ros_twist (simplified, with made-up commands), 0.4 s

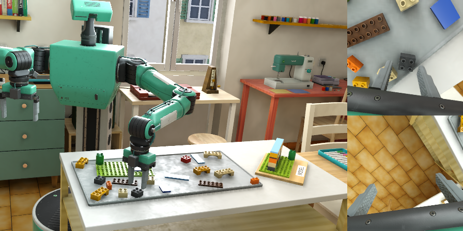R 633 -87 1000, 0 1 -100, 0 100 1, 110. L 735 385 836, 0 0 -100, 46 89 0, 46. Base. Camera 2073 569 1514, -95 -6 -29, -9 99 9

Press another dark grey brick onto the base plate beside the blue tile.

right_twist: {linear: {x: 0.000, y: 0.000, z: 0.000}, angular: {x: 0.00, y: 0.00, z: 0.00}}
right_gripper: {position: 0.110}
left_twist: {linear: {x: 0.006, y: 0.006, z: -0.066}, angular: {x: 0.00, y: 0.00, z: 0.00}}
left_gripper: {position: 0.046}
cmd_vel: {linear: {x: 0.000, y: 0.000}, angular: {z: 0.000}}
